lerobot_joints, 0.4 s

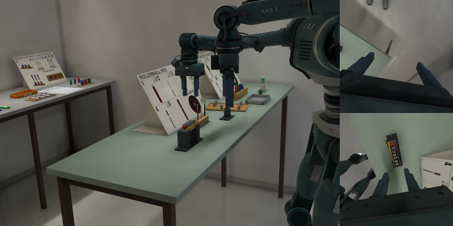R joints 82 18 -77 74 -100 98 -11, 536 -75 211, -1 1 -100, 91 -41 -1, 40. L joints -26 118 25 101 114 -82 21, 419 407 306, 0 0 -100, 0 100 0, 110. Torso joints 493. Base. Camera 487 1412 543, 9 -96 -27, -100 -8 -4
{"right_j1.pos": 82.0, "right_j2.pos": 18.2, "right_j3.pos": -76.9, "right_j4.pos": 74.2, "right_j5.pos": -99.6, "right_j6.pos": 97.9, "right_j7.pos": -11.3, "right_grip.pos": 36, "left_j1.pos": -25.9, "left_j2.pos": 118.4, "left_j3.pos": 24.6, "left_j4.pos": 100.7, "left_j5.pos": 114.4, "left_j6.pos": -81.6, "left_j7.pos": 21.2, "left_grip.pos": 100, "t1.pos": 493.3, "forward.pos": 0.0, "left.pos": 0.0, "turn_left.pos": 0.0}

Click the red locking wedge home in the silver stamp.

{"done": true}
